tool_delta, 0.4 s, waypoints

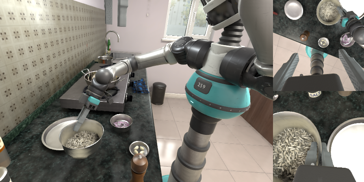R -210 396 448, -41 79 -45, -53 19 82, 6. L -51 2 376, 0 100 0, -46 0 89, 80. Camera 529, 3 44 90, 100 -8 0

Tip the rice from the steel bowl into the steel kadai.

R478535454481504530494 L500500500
